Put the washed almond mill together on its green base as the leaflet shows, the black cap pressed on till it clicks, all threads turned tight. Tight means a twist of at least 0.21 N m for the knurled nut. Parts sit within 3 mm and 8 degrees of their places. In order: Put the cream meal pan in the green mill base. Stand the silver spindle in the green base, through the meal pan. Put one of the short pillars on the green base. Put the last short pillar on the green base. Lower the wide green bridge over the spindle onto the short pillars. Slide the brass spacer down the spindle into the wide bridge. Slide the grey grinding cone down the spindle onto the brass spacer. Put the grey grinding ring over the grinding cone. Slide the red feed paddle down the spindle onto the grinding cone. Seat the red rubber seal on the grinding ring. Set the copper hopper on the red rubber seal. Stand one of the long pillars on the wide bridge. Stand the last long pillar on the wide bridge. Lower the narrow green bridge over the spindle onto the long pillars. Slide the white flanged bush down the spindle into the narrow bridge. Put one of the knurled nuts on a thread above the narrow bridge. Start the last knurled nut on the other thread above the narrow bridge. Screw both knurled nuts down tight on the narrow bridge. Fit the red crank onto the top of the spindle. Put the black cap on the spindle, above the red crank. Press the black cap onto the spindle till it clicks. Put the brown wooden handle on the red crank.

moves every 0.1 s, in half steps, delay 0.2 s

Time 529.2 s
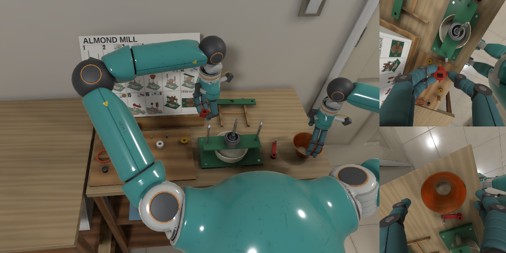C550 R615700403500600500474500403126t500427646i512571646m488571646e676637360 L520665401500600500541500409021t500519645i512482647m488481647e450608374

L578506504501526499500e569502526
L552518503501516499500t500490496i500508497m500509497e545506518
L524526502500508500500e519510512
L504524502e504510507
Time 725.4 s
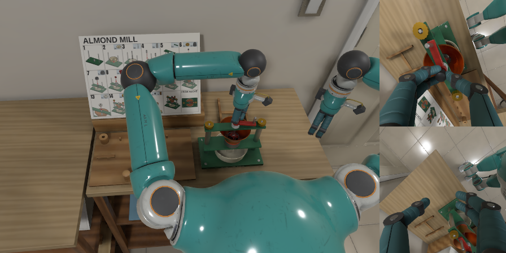C550 R604667390500600500448500415049t500466645i512533646m488533647e671628363 L543674401500600506458506410007t500512644i512489645m488488645e469623391

L500500500
Lt500482491i500515493m500515493
Lt500494498i500505498m500505498
Lt500501500i500499500m500499500
Lt500502500i500498500m500498500
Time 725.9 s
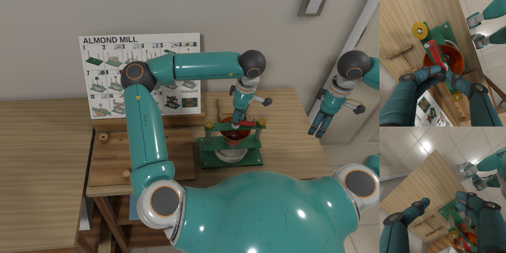C550 R604667390500600500448500415049t500466645i512533646m488533647e671628363 L543674401500600506458506410007t500512644i512489645m488488645e469624391

Lt500503499i500497500m500497500
Lt500503500i500496500m500496500
Lt500509500i500491500m500492500
Lt500508501i500492501m500493501
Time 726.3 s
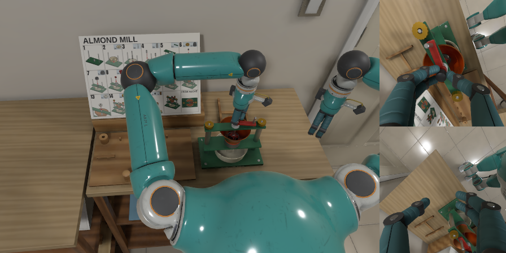C550 R604667390500600500448500415049t500466645i512533646m488533647e671628363 L543674401500600506458506410013t500515644i512486646m488484646e469624391

hold
hold
L500498500
L500488500497500500500
L499476501492500500500
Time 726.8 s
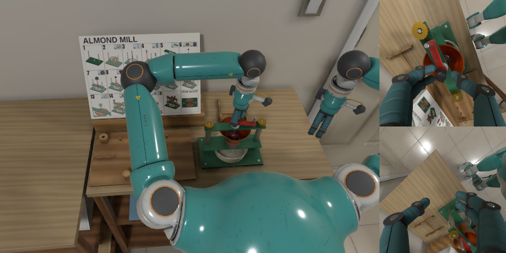C550 R604667390500600500448500415049t500466645i512533646m488533647e671628363 L543674401500600506458506410029t500523645i512478647m488477647e469624391

L499472501490500498500
L501474501492500500500
L500482500
hold
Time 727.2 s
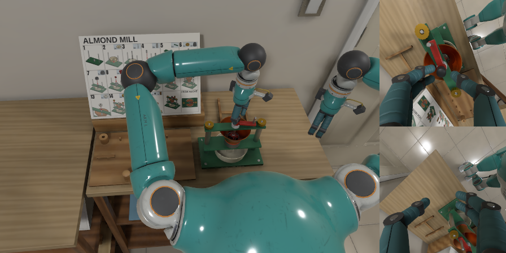C550 R604667390500600500448500415049t500466645i512533646m488533647e671628363 L543670401501600502458502409029t500524645i512478647m488477647e469623391

hold
hold
Lt500496500i500505500m500505500
hold
Lt500495500i500505500m500505500
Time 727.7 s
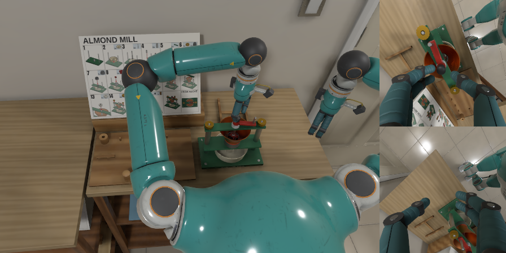C550 R604667390500600500448500415049t500466645i512533646m488533647e671628363 L543667401501600500458500409029t500524645i512478647m488477647e470622391

Lt500496500i500505500m500505500
Lt500496500i500505500m500505500
Lt500496500i500505500m500505500
Lt500496500i500505500m500505500
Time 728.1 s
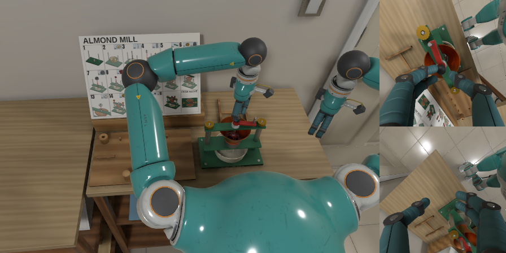C550 R604667390500600500448500415049t500466645i512533646m488533647e671628363 L543667401501600500458500409018t500518645i512484647m488483647e470622391

Lt500496500i500505500m500505500
Lt500496500i500505500m500505500
Lt500496500i500505500m500505500
Lt500496500i500505500m500506500
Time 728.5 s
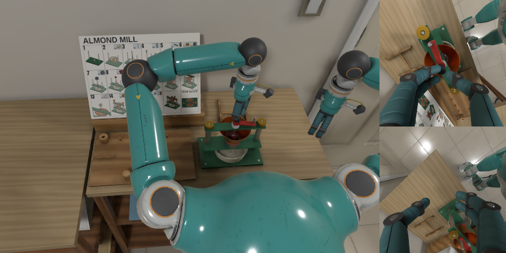C550 R604667390500600500448500415049t500466645i512533646m488533647e671628363 L543667401501600500458500409007t500513645i512489647m488489647e470622391

Lt500496500i500505500m500505500
L499504501t500496500
L500512503t500499500i500501499e497500500
L500516503499500499500t500493497i500506497m500507497
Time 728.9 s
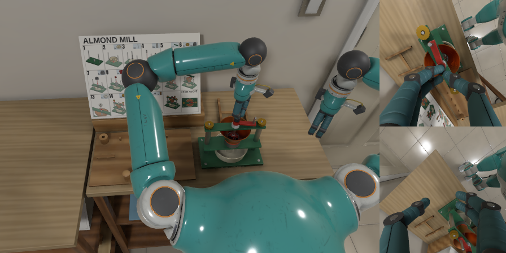C550 R604667390500600500448500415049t500466645i512533646m488533647e671628363 L543668401501600500458500409000t500509645i512495647m488495647e470622391

L500518500t500483491i500514493m500514493
L499522499t500474484i500520489m500520489
L500528500t500476485
L501524501t500482489i500514493m500514493
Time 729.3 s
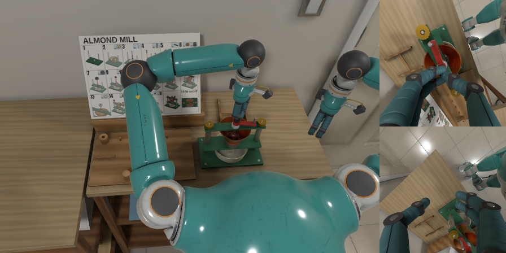C550 R604667390500600500448500415049t500466645i512533646m488533647e671627363 L543670401501600500458500409000t500505644i512499644m488500645e469623391

L501520501t500485492i500511495m500510495
Lt500484491m500511494
L501520504t500486492i500510495m500509495
Lt500489495i500507497m500506497
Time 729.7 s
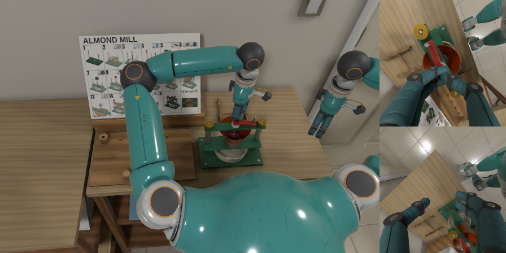C550 R604667390500600500448500415049t500466645i512533646m488533647e671628363 L543671401502600500458501409000t500504643i512501644m488502643e469623391

L503522503t500493497i500504499m500503499
L503526503t500497499i500500501m500500501
Lt500498499i500499501m500498501
Lt500497499
L503520503
L501510501m500498502
L501498501
L503486503
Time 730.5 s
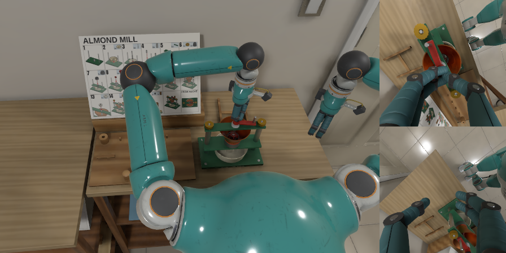C550 R604667390500600500448500415049t500466645i512533646m488533647e671628363 L543671401502600500458501409000t500507644i512502643m488502643e469624391

L503484503
L500490500t500496498i500502499m500501499
Lt500495498m500502499
Lt500494498i500503499m500503499
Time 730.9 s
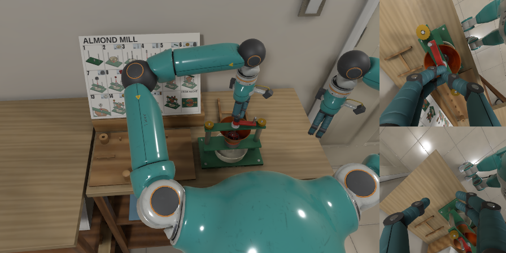C550 R604667390500600500448500415049t500466645i512533646m488533647e671628363 L543669401501600499458500409000t500506644i512499645m488500645e470623391

Lt500494497i500504498m500504498
Lt500496498i500502499m500501499
Lt500506500i500492500m500492500
Lt500516501i500483501m500483501
Lt500519502i500482502m500479502
Li500484501
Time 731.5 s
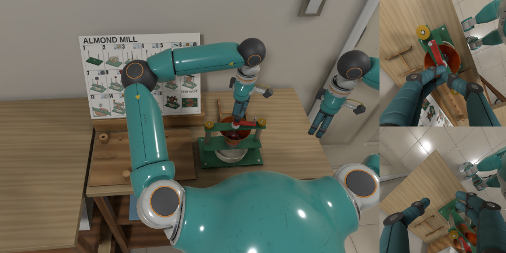C550 R604667390500600500448500415049t500466645i512533646m488533647e671628363 L543668401501600499458500409000t500505644i512498645m488498645e470622391

hold
Li500495500m500496500
hold
L501504501
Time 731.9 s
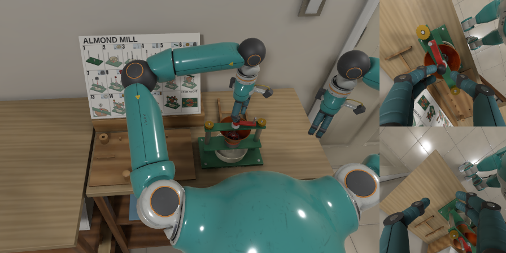C550 R604667390500600500448500415049t500466645i512533646m488533647e671628363 L543668401501600499458500409027t500523646i512480646m488479647e470622391

L503512503501500501500
L503518503
L501520501
L500516500
